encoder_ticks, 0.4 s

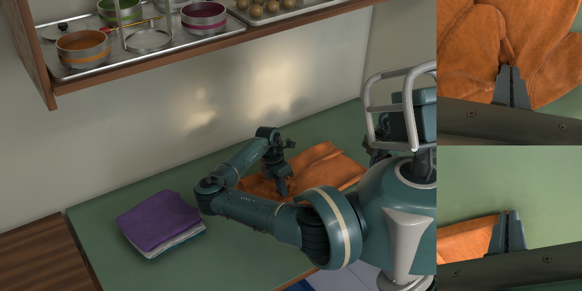R joints 88 59 -99 111 -91 76 -46, 420 -238 23, -1 10 -99, -99 -14 -1, 2. L joints 76 31 -82 91 -86 88 -23, 446 91 27, -21 -17 -96, -96 -12 23, 2. Torso joints 317. Base. Camera -565 680 1075, 75 -28 -59, -38 -93 -4
3045,2715,924,3312,1012,2912,1525,2,2911,2406,1117,3085,1065,3055,1786,2,317,0,0,2048

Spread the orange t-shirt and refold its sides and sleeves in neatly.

3045,2715,924,3312,1012,2913,1525,0,2909,2410,1116,3092,1065,3054,1788,0,317,0,0,2048
